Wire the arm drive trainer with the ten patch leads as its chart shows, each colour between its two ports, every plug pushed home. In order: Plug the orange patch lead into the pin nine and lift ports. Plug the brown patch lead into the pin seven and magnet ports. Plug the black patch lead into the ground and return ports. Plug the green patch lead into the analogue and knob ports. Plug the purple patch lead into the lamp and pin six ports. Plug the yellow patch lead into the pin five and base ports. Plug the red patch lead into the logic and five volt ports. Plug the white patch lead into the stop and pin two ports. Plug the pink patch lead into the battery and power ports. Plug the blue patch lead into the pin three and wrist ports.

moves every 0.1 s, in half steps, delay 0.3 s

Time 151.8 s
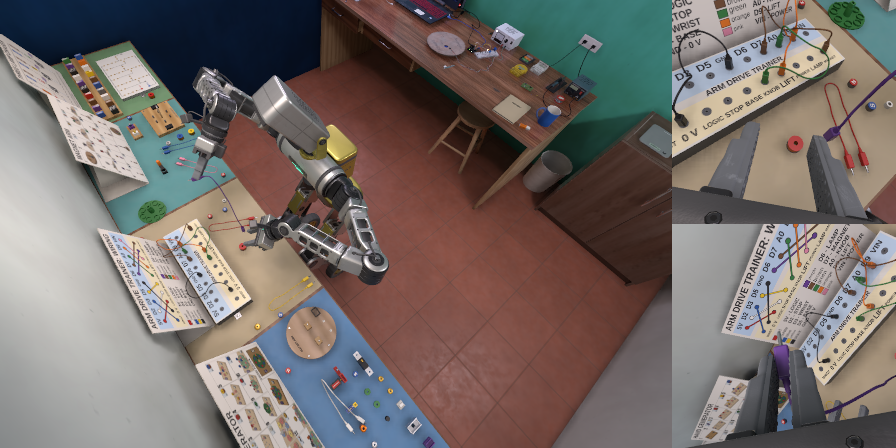C562 R408695387458571443495561579011e403686478 L437758368427567509512500599040e542720330

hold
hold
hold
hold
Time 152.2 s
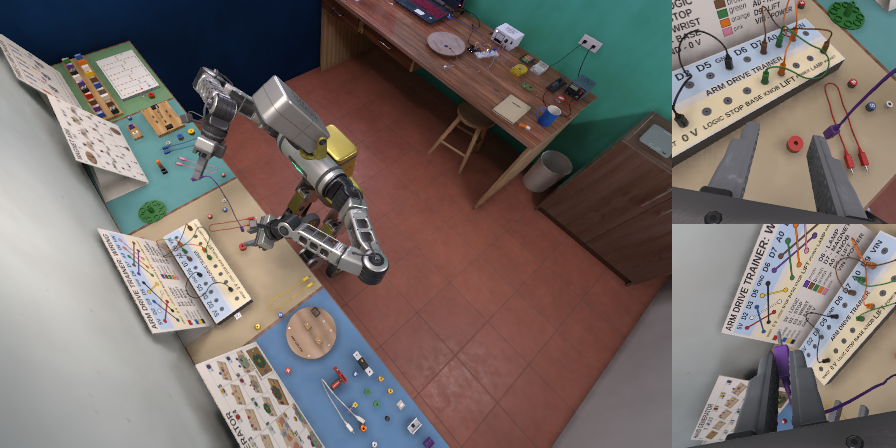C562 R408695387458571443495561579011e403686478 L437758368427567509512500599040e542720330

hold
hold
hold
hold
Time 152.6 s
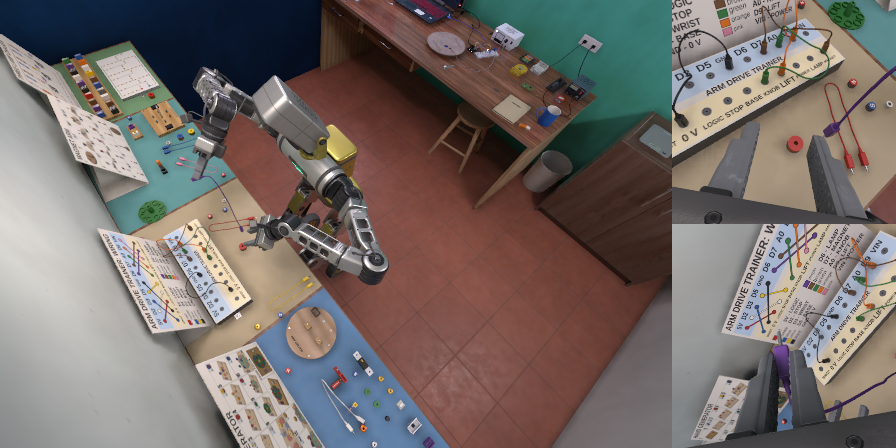C562 R408695387458571443495561579011e403686478 L437758368427567509512500599040e542720330

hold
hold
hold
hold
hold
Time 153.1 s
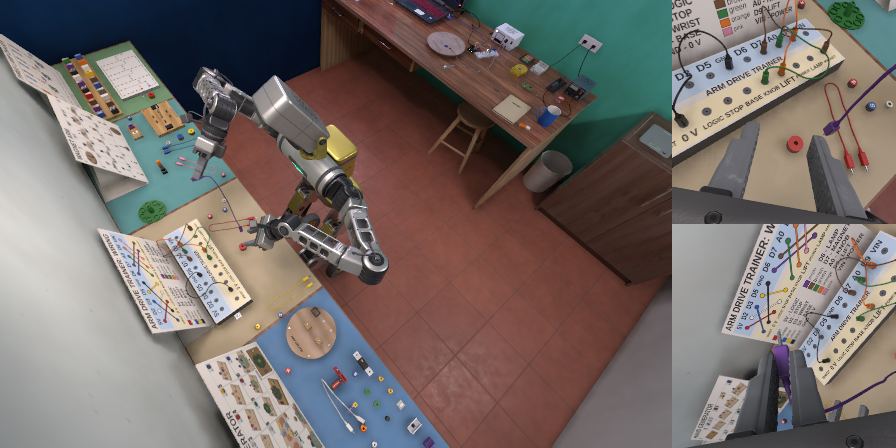C562 R408695387458571443495561579011e403686478 L437758368427567509512500599040e542720330

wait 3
L488526514498528499500
L480552528495554496500
L477564533494566495500
R500500500 L479564534495568496500
